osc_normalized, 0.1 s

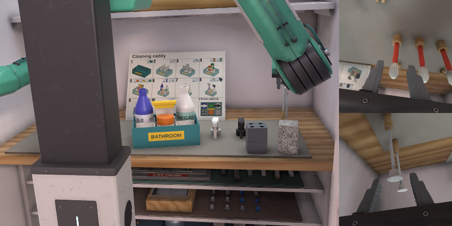R 544 -500 979, 67 -5 -74, 7 100 -1, 48. L 504 231 944, 43 -3 -90, 6 100 0, 40. Base. Camera -858 -316 1287, 95 16 -28, 15 -99 -5

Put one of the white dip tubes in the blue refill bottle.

[-0.001, 0.001, 0.003, 0.000, 0.000, 0.000, 0.18, 0.000, 0.000, 0.000, 0.000, 0.000, 0.000, 0.28, 0.000, 0.000, 0.000]
